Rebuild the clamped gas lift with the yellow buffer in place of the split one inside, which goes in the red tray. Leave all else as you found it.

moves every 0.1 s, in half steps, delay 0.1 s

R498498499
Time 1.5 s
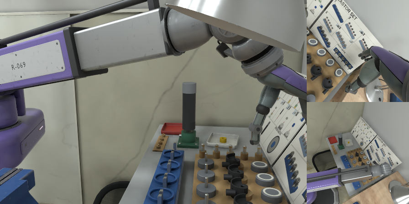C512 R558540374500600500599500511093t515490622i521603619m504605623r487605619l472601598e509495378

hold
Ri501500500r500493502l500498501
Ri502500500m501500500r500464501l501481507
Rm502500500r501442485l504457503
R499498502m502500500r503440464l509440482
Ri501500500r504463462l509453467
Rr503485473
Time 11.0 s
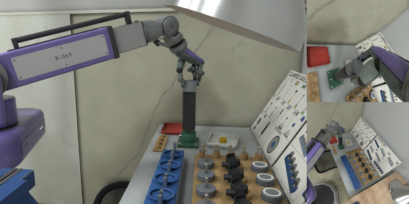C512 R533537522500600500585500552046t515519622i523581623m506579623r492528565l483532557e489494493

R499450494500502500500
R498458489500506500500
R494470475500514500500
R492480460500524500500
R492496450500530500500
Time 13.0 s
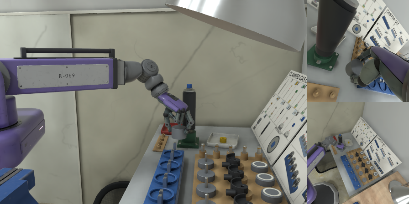C512 R520578497500600500590500457046t515519622i523581623m506579623r492528564l483532556e473524492

R482558498500522500500
R490544496500512500500
R497528498
R500516500
hold
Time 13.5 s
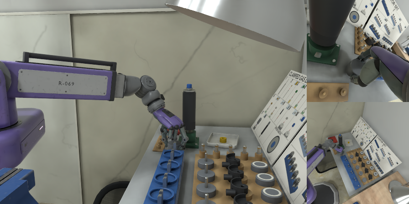C512 R517590498501600500583499445046t515519622i523581623m506579623r492528564l483532556e471536495

R498502499
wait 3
Rt500508498i500497500m500495499r500500499
Rt500499500i500499500m500499500r500501500
Ri500501500m500501500r499500500
Rm500501500r500500499
Rt501500500i500502500m500501500r500500499
Rt500499500i500502500m500502500r500500501
Rt500495500i500506500m500506500l500500502
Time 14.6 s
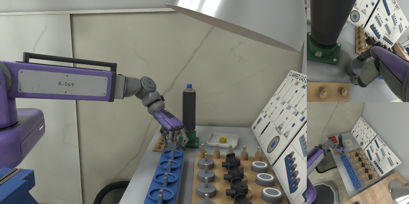C512 R517591498500600500584500445050t516517622i524583623m506581623r492528565l483532556e471537496

Rt500492500i500507499r500501506l500499505
Rr500501506l500499507
Rm500501500r500500506l500500506
Rr500500505l500500506
Ri500499500r499501503l500500505
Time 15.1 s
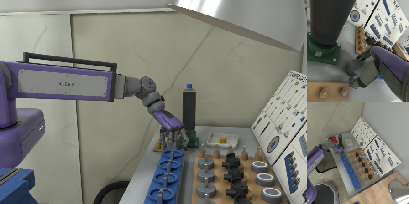C512 R517591498500600500584500445064t516509622i524590623m506586623r492529573l483531564e471537496

Rt499500500i500498500r499501502l500500504
Ri500498500r500501502
Ri500498500r500501502l500501502
R499492497i500498500l500501502
R499482497
R499468497t500503500i500496500m500496500l500501502
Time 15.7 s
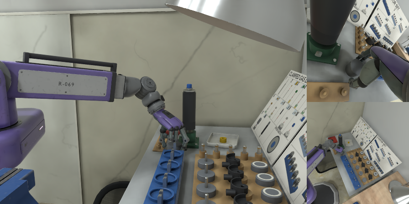C512 R517590498500600500584500445063t515509622i524587623m506586623r492531578l482531569e471536495

R500450500t500506500i500493500m500493500
R504436500500494500500t500509500i500490500m500490500
R510426499500484500500t500510500i500489500m500490500
R517424499500474500500i500495500m500495500
R522424502500468500500t500505500i500495500m500495500
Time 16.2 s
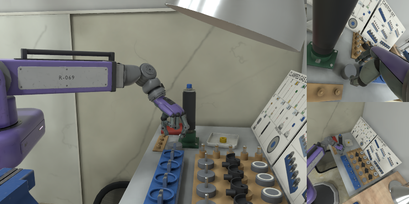C512 R518577498500600500586500450044t515518622i524576623m506576623r491531578l482532570e472526494

R525426509500466500500t500497500i501500500m500499500
R527426513500466500500t500499499i500496500m500496499r500500499l501500500
R528428515502466501500t500500499i500499500m500499500l500501501
R529430518503466499500t500505500
R527432522501466498500t501507499i500498499m500497499l500501500
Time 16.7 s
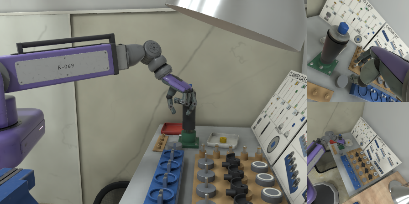C512 R525558501499600499597500477036t515520621i524571623m506571623r491531578l482532570e476510491

R525434523501466498500t500500501i500501500m501500500l500500501
R523438527500466500500t500499500m500501500
R521442530500466500500t500504499i500499500m500498499r500500499l501500500
R519448533503468499500t500501500i500501500m500501500r499500500l501500500
R515454533503468499500t500502500i500499500m500499500r500500499
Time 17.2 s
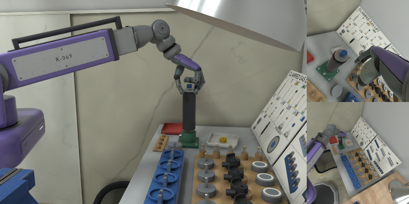C512 R532541508500600499600500508032t515524621i524571623m506570622r491531578l482532570e483496490

R512460534500466500500t500498501i500501500m500502501r500501500l500500501
R506470535500466500500r501500500
R502480534503466499500r500499500
R496492533503466499500r500499500
R493502526502472501500
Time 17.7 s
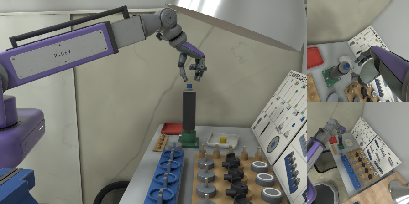C512 R534532518500600499593500538032t515524622i524571623m506571623r492531578l482532571e489489492

R491514518502480501500
R495524508502490501500r500500499
R497530501
R498528499
R498520496
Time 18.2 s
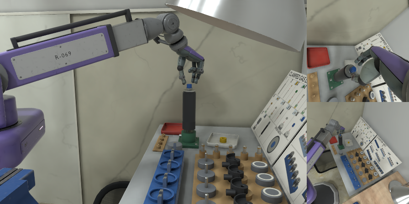C512 R533537523500600500585500552033t515524622i524571623m506571623r492531578l482532571e490492493

R499508497
R499502497
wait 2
Rt500502500m500498500
Rt500505500i500497500m500495500
Rt500505500m500495500
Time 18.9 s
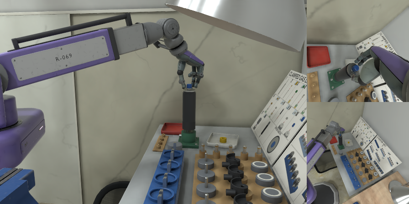C512 R533540523500600500586500552032t515524622i524571623m506571623r492531578l482532571e490495493

Rt500505500m500495500
Rt500504500i500497500m500495500
Rt500504500m500495500
Rt500504500i500497500m500495500
Rt500504500i500497500m500495500
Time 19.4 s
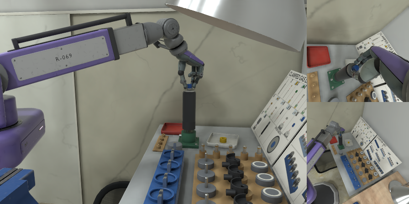C512 R533540523500600500586500552019t515531622i524567623m506562623r492531578l482532571e490495493

Rt499500500i500497500m500497500
Ri500497500m500500499
R498498499500498500500i500497500m500500499
Ri500497500
Ri500497500
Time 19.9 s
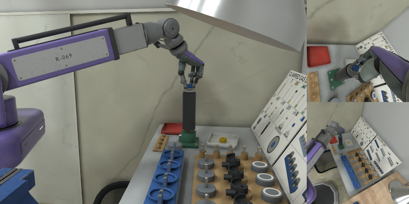C512 R533540523500600500585500552015t515532622i524562623m506561623r492531578l482532571e490495493

Ri500496499
Ri500498500
Rt501511497i499496499m500495498r500500498l501500499
R498498496t502520492i498492498m499490496r500499496l501499497
Rt503526488i497487496m499487494r500499496l502499496
Rt502517493i498491497m499491496r500499496l502499496
Rt502516494r500499496l502500496
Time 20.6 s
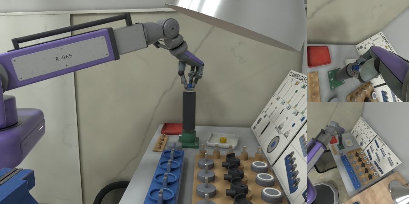C512 R533540523500600500585500552010t515535621i523560622m506560623r492530575l483531567e490495493

Rr500499496l501500496
Rr500499496l501499496
Rr500499496l501499496
Rr500499496l501500497
R499494497r500499496
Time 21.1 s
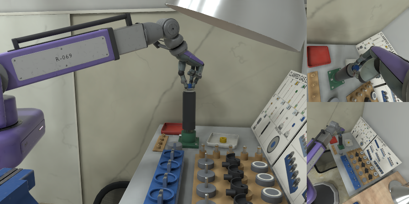C512 R533540523500600500585500553011t515534622i523560622m505559622r492529570l484530560e490495493

R499490497r500499496l500501498
R499488497
R499488497t502519492i498489497m500491496r500500497l500501498
R499486497t502521491i498488497m500490496
Rt502524489i498487496m500489495r500501498
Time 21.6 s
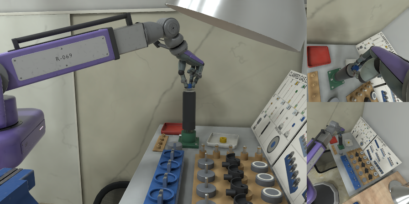C512 R533540523499600500585501553011t515534622i523560622m506559622r492528565l483531557e490495493

R498488496r500501498
R498496499t502516494i498491498m500492497
R498496499
Rm500492496
R499496497
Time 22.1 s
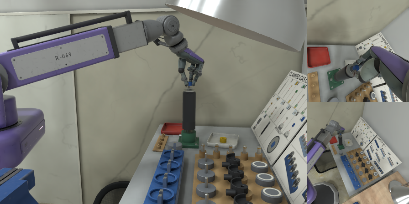C512 R533538523500600500585500552010t514534622i523559622m506560623r492529564l483531556e490493493

hold
hold
hold
R498490499t503515494i499493498m500493497
R497482498t503514495
R486480503501498498500t502513495i499494498m500494497
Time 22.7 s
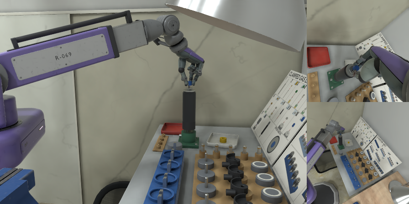C512 R533537523500600500585500552011t514534622i523559622m506559622r492529564l483531556e490493493

R473482509500496500500m499494498
R452492517500488500500t502512496m499495498
R433504524500482500500i499495499
R422528526500474500500
R421550523500470500500t502513495i499494498m500494497
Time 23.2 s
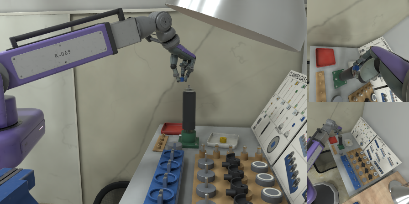C512 R524535526500600500581500559011t514534622i524559622m506559623r492529564l483531556e483491494

R432570518502468501500t502515495i499493498m500493497
R442584513502468501500t502516494i498491498
R457594508501468503500
R468600501499470502500t502515495
R482602495500472500500
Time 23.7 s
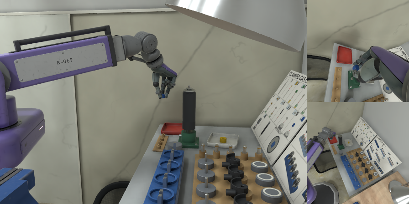C512 R507554531500600500561500579010t514534621i524560622m506559622r492529564l483531556e472507493

R491602492502474501500
R501600487502478501500
R510592485500482500500
R510572488500488500500
R509556489500494500500
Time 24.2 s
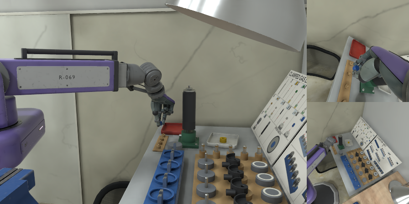C512 R506580529500600500543500590010t514534622i524559622m506559622r492529564l483531556e476528490

R505532492
R500514496t502514495i499493498m500494498
R498504499500500500500t502511496i499495498m500496498
hold
hold
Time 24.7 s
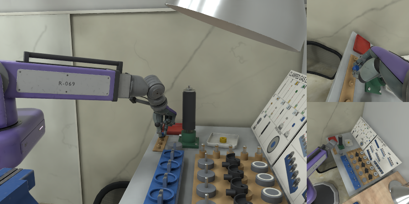C512 R507589528500600500540500592011t514534622i524559622m506559623r492529564l483531556e478535489

hold
R500502500
R502508501
R503510499
R501508498
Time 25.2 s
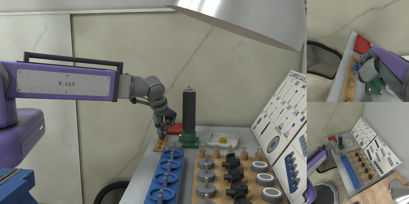C512 R507590529500600500540500592011t514534622i524559622m506559622r492529564l483531556e478536489

hold
hold
hold
Rt501506498i499497499m500498499
Rt499500500i500501500m500501500r500500501
Rt500499500r500500501
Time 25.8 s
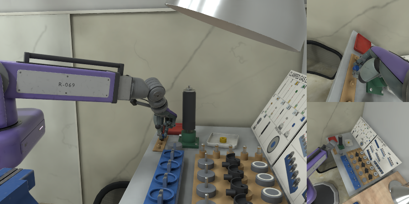C512 R507591529500600500540500592012t514533622i524560622m506560622r492529564l483531556e478537489

Rr500500499
Rt500499500i500501500m500501500r500500499
Rt500499500
Rt500495500i500505501m500505500r500500501l500500501
Rt501493500i500509501m500509500r499501505l499500502
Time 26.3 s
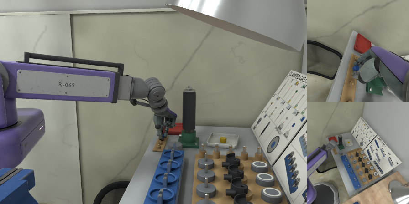C512 R507591529500600500540500592016t514531622i524562622m506562623r493529565l483531556e478537489

Ri500508500r499501506l499500507
Ri500506500r499502509l500500510
Ri500504500r500502508l500501507
Ri500501499m501501500r500501503
Rr500501503l500501502
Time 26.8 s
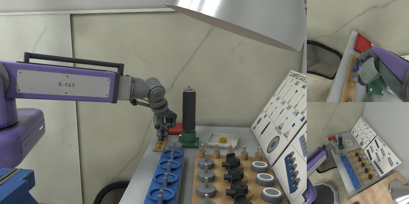C512 R507591529500600500540500592032t514525622i524572624m506571623r492531575l482532566e478537489

Rl500500505
hold
Rl500500502
Rl500501501
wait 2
R498490499t501496500i500503500m500504500
R498476499t501492500i500507500m500507500
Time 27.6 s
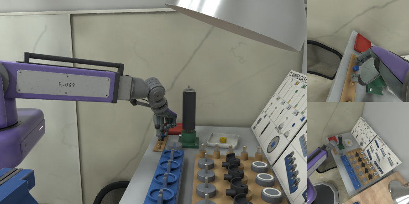C512 R507591529500600500540500592032t514524622i524571623m507571623r492532578l482532570e478537489

R496454500t500490500i500510500m500510500
R494436501500502500500t500489500i500511500m500511500
R490420508500508500500t500492500
R487406513500514500500
R493398512500520500500
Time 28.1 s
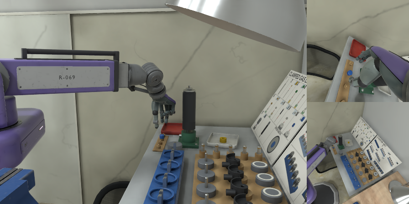C512 R506576530500600499544500590060t515511622i524585623m507585623r492532578l482533570e476526490

R504396512502526501500
R519398507502528501500
R531400500500530500500
R545406493500532500500
R556412486501534498500
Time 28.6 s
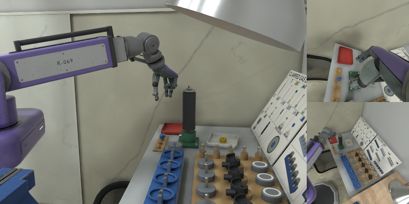C512 R510549532500600500564500577061t515510622i524585623m507586623r492532578l482533570e474505494

R569424477501534498500
R575438472500532500500
R574460466498528499500
R565482465498522499500
R546502472501514498500
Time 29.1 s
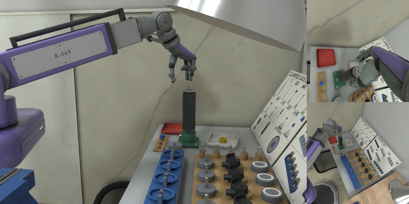C512 R528534526499600500583501556061t515510622i524585623m507586623r492532578l482533570e485491495

R527516479501508498500
R509534489
R502546494
R499544497
R499536497
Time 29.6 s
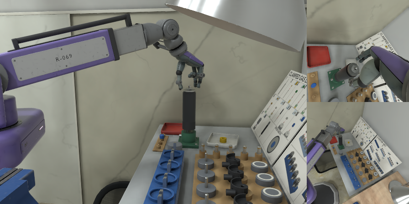C512 R533542523500600500585500552061t515510622i524585623m507586623r492532578l482533570e490496493

R499524497
R499514497
R498504499
R498500499
hold
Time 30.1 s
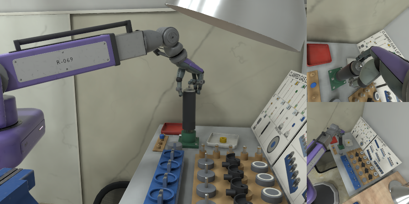C512 R533547523500600500585500552061t515510622i524585623m507586623r492532578l482533570e489501493

hold
R499496497
Rt500502500i500497500m500498500
Rt500506500i500493500m500495500
Rt500505500
Ri500494500m500495500
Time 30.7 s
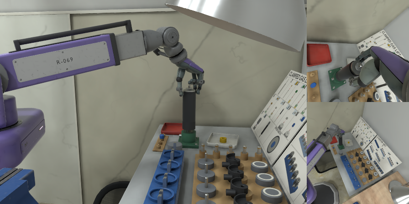C512 R533547523500600500585500552054t515513622i524581623m507583623r492532578l482533570e489501493

Ri500494500m500495500
Rt500501500i500499500m500495500
Rt500502500i500501500m500495500
Rt500503500m500501500
Rt500504500m500501500
Rt500503499i499498500m500497499
Rt500509498i499494500m499492499r500499496l501499498
Rt501516496i499490499m499488497l501499496
Rt501517496r500499496l502499496
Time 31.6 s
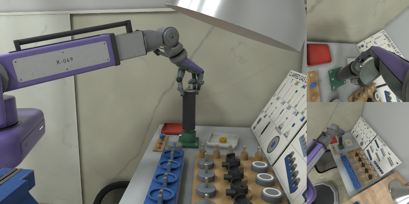C512 R533547523500600500585500552045t515518622i524577623m506577623r492531577l482532569e489501493

Rt501518496i499490499m500489497r500499496l502499496
Rr500499496l501500496
Rr500499496l501499496
Rr500499496l501499496
R498496496r500499496l501500496
R498490496r500499496
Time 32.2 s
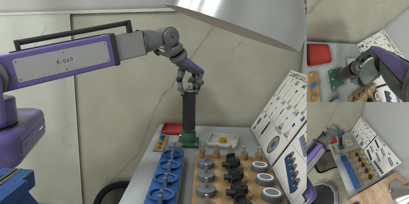C512 R533547523500600500585500552043t515518622i524576623m506576623r492530571l484530561e489501493

R499478497r500499496
R499458497r500500496l500500498
R497438498
R497416498
R498396499t500518496r500500497
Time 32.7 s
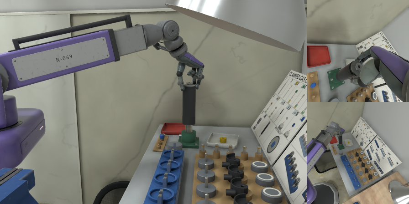C512 R533539523500600500585500552044t515518622i524576623m506576623r492529566l483531557e490495493

R499386497
R499384497
R499390497
R498402499
R498424499
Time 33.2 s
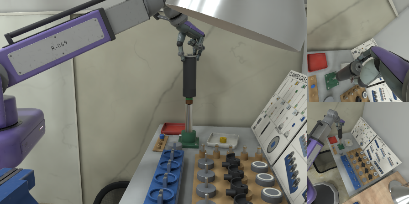C512 R533512523500600500585500552043t515518622i524576623m506576623r492529564l483531556e491472493

R501446503
R510468514
R520486529
R530512543
R535536553
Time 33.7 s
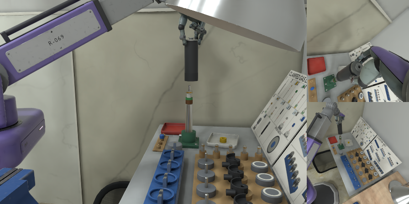C512 R535501526500600500585500552043t514518622i524576623m506576623r492529564l483531556e494461497

R536562556
R533580552
R529594544
R524598537
R518602528
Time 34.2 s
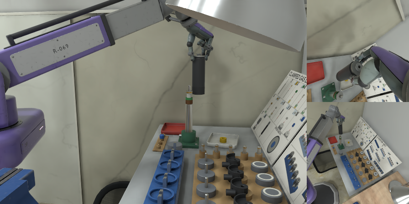C512 R545518540500600500585501552043t514518622i524576623m506576623r492529564l483531556e503476509

R514604526
R512606522
R512604519
R509596515
R507578511
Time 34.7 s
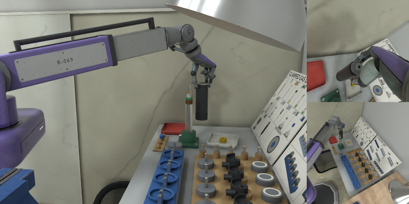C512 R549547547500600500585500552043t514518622i524576623m506576623r492529564l483531556e507500516

R502556504
R500538500
R498520499
R498508499
hold
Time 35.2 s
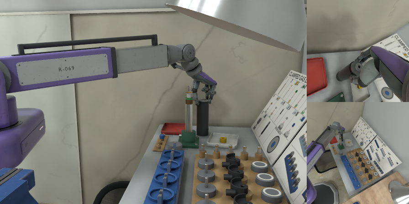C512 R551562549500600500585500552043t514518622i524576623m506576623r492529564l483531556e508513517

R498498496t502518496m500490498
hold
hold
R498500499
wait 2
R498502499t502514497i499494499m500492498
Rt501505500i500498500m500497500r500500499
Rt500499500i500501500m500501500r500501500
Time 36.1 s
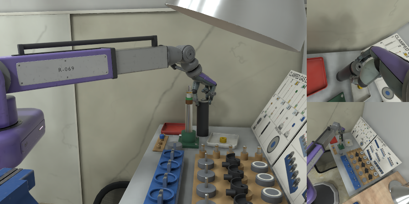C512 R551562549500600500585500552044t514517622i523576623m506576623r492529564l483531556e508513517

Rr499500500
Rt500499500i500501500m500501500r500500499
Ri500501500m500501500r500500499
Rt500497500i500503500m500503500
Rt500494500i500507500m500507500r500500503l500500503
Rt501494500i500507500r499501506l499500508
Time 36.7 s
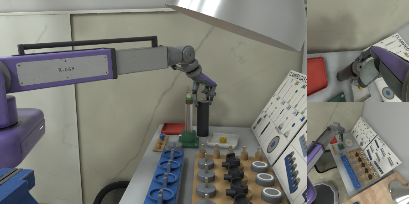C512 R550563549500600500585500552051t514514622i524579623m506580623r493529565l483531556e508514517

Ri500505500l499500507
Rl500501509
Rr500501503
Rr500501503l500502505
Rr500501503l500502504
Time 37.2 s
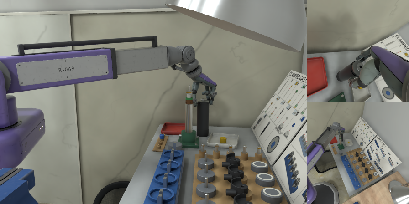C512 R550563549500600500585500552061t515509622i524585623m506585623r492530573l482531567e508514517

Rr499501503l500501502
Rl501501502
Rr500500502
hold
R499488497
R498472496t500502500i500499500m500498500l500500501
R497450498t500506500i500495500m500495500
R496434495t500509500i500492500m500491500
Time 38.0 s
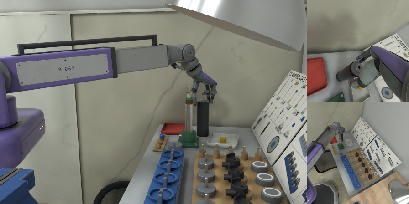C512 R551560549500600500585500552061t515509622i524585623m506585623r492532578l482532570e508512517

R489420484t500510500i500490500m500495500
R477416469i500496500m500495500
R464420451i500496500m500496500
R455428436t500498499m500496499r500500499l501500500
R448442422t500494500m500499500
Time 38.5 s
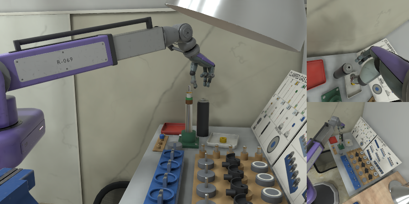C512 R546541543500600500585500552040t515521622i524576623m506576623r492531578l482532570e503496512

R445458415t500498500m500499500
R451484424t500503500
R461504438t500508499i500497500m500497500
R477522462t500502500i501500500m500499500
R488536481t500501500i500501500m500501500
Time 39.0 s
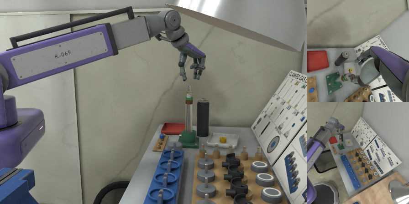C512 R534533525501600501585499552037t515521622i524573623m506573623r492532578l482532570e491490495

R496554491
R499564494m500501500
R499558497
R499546497
R499528497
